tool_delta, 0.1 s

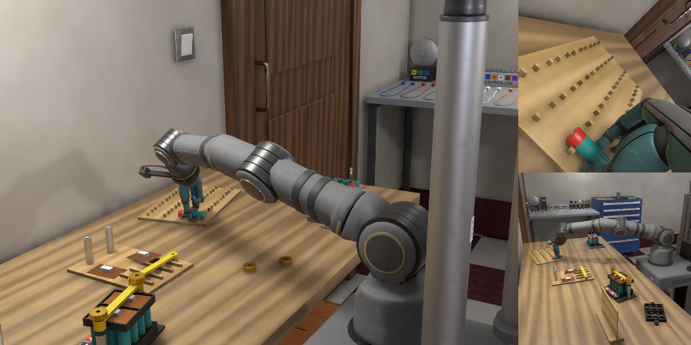R -171 550 1431, 0 100 0, 31 0 95, 12, tips 13 22 105, 12 57 106, 6 36 63. Base. Camera 573, -1 30 95, 100 3 0

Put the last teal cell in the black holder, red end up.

R500500500500500500494t500504500i501493500m500500500
